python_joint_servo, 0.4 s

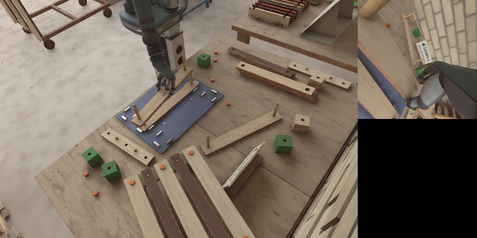R joints -59 36 107 -9 -42, 387 519 1011, 47 1 -88, -1 100 1, 33, tips 16 13 125, 16 79 125, 6 45 63. Torso joints 729. Base. Camera 840 1139 1738, -40 -49 -77, -67 73 -12
arm.servo_j([-1.026, 0.632, 1.874, -0.161, -0.726])
arm.gripper.move(0.033)
arm.move_thumb(0.016, 0.013, 0.125)
arm.move_index(0.016, 0.079, 0.125)
arm.move_middle(0.006, 0.045, 0.063)
torso.move(0.729)
base.move(0.000, 0.000, 0.000)

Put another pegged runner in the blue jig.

arm.servo_j([-1.026, 0.633, 1.871, -0.158, -0.725])
arm.gripper.move(0.018)
arm.move_thumb(0.017, 0.035, 0.121)
arm.move_index(0.018, 0.056, 0.120)
base.move(-0.040, 0.001, -0.063)
